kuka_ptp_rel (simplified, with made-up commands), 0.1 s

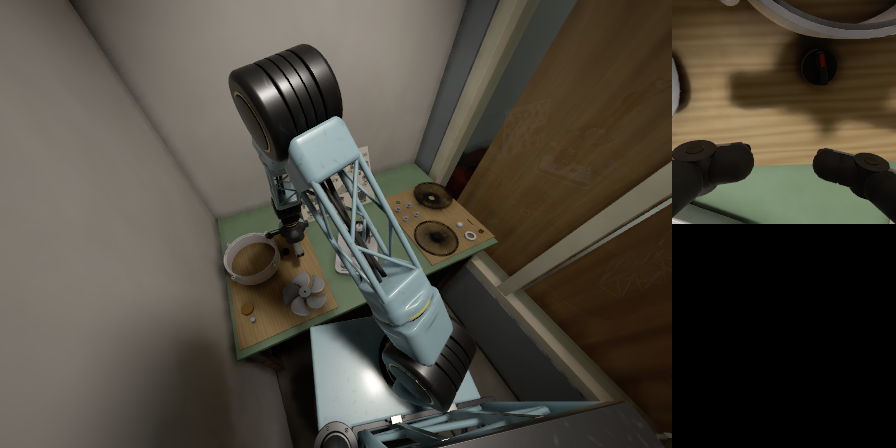R joints -38 38 -11 119 16 19 3, 570 275 879, 8 1 -100, 97 21 8, 40, tips 0 -33 158, 30 124 157, 0 30 160, -30 124 157. Torso joints 555. Base. Camera 14 192 1700, 61 -10 -78, -16 -99 0

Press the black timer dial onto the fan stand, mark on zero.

PTP_REL {A1 -1.45, A2 1.73, A3 -0.73, A4 -2.38, A5 0.85, A6 0.87, A7 3.23}
GRIP(40.1)
